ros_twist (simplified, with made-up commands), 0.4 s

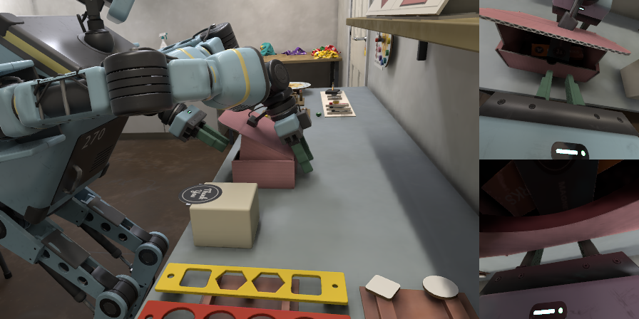R 664 -64 36, 40 0 -92, 0 100 0, 60. L 461 -52 75, 82 1 -57, 1 -100 -1, 26. Base. Camera 687 -851 349, -21 91 -36, 98 20 -7

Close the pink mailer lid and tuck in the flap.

right_twist: {linear: {x: -0.001, y: 0.000, z: -0.001}, angular: {x: 0.00, y: 0.00, z: 0.00}}
right_gripper: {position: 0.060}
left_twist: {linear: {x: -0.046, y: -0.001, z: 0.180}, angular: {x: -0.01, y: 0.38, z: 0.00}}
left_gripper: {position: 0.000}
cmd_vel: {linear: {x: 0.000, y: 0.000}, angular: {z: 0.000}}
